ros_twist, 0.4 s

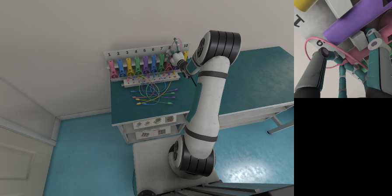R 778 -136 189, 97 22 -7, -22 98 0, 10, tips 0 -13 132, 89 -29 145, 5 11 132, -9 10 132, -88 -28 145. Base. Head -10 56. Camera 12 174 757, 55 -10 -83, -17 -99 0

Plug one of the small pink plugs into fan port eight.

twist: {linear: {x: 0.000, y: 0.000, z: -0.008}, angular: {x: 0.00, y: 0.00, z: 0.00}}
gripper: {position: 0.000}
thumb: {thumb_x: 0.000, thumb_y: 0.000, thumb_z: 0.000}
index: {index_x: 0.000, index_y: 0.000, index_z: 0.000}
middle: {middle_x: 0.000, middle_y: 0.000, middle_z: 0.000}
ring: {ring_x: 0.000, ring_y: 0.000, ring_z: 0.000}
little: {little_x: 0.000, little_y: 0.000, little_z: 0.000}
cmd_vel: {linear: {x: 0.000, y: 0.000}, angular: {z: 0.000}}
head: {pan: 0.00, tilt: 0.00}
